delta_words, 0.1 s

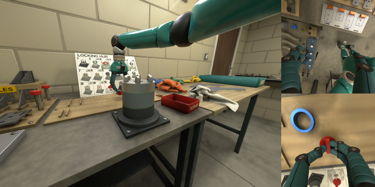R -112 113 501, -2 100 -3, -89 -3 -46, 5, tips 0 -11 144, 12 11 146, -12 12 146. L -460 -244 -171, 0 100 0, 77 0 64, 126, tips 0 75 145, 12 -74 147, -12 -74 147. Base. Head -40 15. Camera 1019, 0 26 97, 100 0 0

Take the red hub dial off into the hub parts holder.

R down 14 tipaway 0 close 5t500533478i500473485m500472484 L right 0 B500500500
